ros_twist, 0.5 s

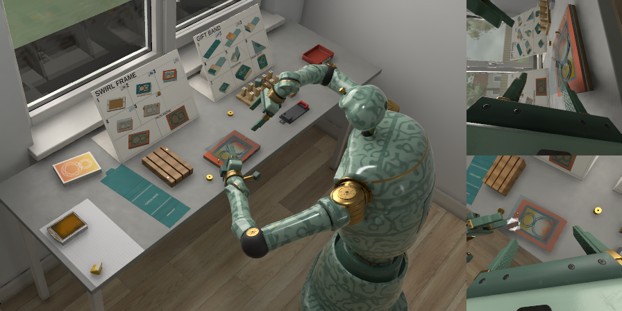R 595 -97 163, 48 24 -85, 44 -90 0, 110. L 622 58 75, 53 -84 -14, 5 20 -98, 67. Base. Camera 135 1413 1542, 23 -66 -71, -91 -41 9

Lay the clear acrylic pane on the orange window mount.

right_twist: {linear: {x: 0.000, y: 0.000, z: 0.000}, angular: {x: 0.00, y: 0.00, z: 0.00}}
right_gripper: {position: 0.110}
left_twist: {linear: {x: 0.001, y: 0.004, z: 0.020}, angular: {x: -0.17, y: 0.04, z: 0.00}}
left_gripper: {position: 0.110}
cmd_vel: {linear: {x: 0.000, y: 0.000}, angular: {z: 0.000}}
